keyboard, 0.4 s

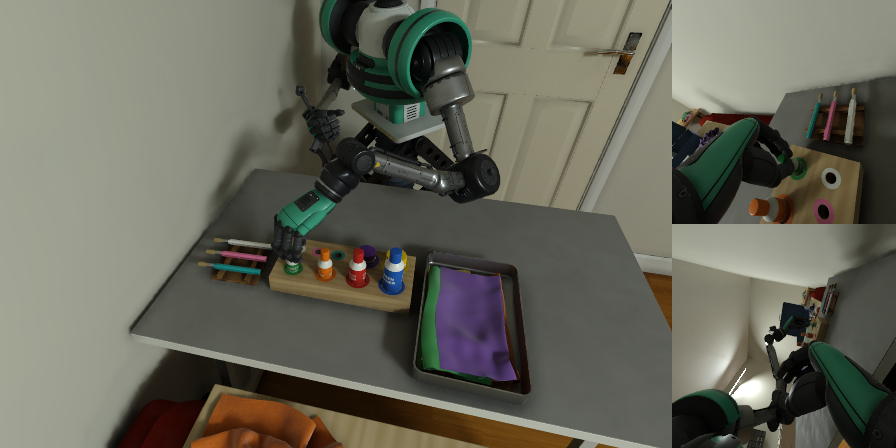R 6 464 1071, 69 -48 -54, -54 14 -83, 18, tips 15 30 125, 21 63 125, 4 63 125, -13 63 121, -28 66 110. L -81 544 617, -12 99 -3, 84 12 53, 6, tips 15 -37 124, 21 -56 125, 4 -59 125, -13 -53 121, -28 -54 110. Base. Camera 630, 1 61 79, 100 -1 0

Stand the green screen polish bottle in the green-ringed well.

L> z2 thumb -1 13 4 index 0 -6 2 middle -1 -8 3 ring 0 -1 0 little 0 -2 0
